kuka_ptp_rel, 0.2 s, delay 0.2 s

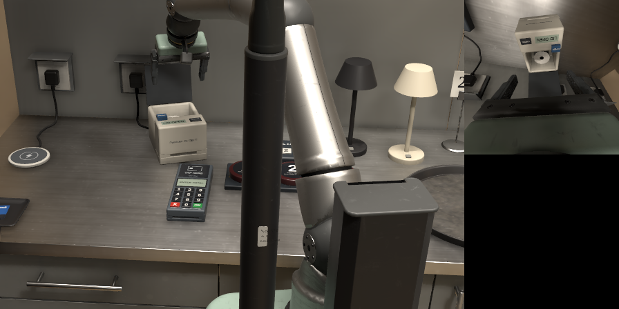R joints -13 33 14 72 -17 52 22, 689 229 212, 42 6 -90, -15 99 0, 103. Torso joints 526. Base. Camera -839 284 790, 88 -11 -46, -12 -99 1

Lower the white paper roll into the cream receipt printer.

PTP_REL {A1 0.04, A2 -0.48, A3 0.04, A4 0.42, A5 0.09, A6 0.04, A7 0.02}
GRIP(110.0)
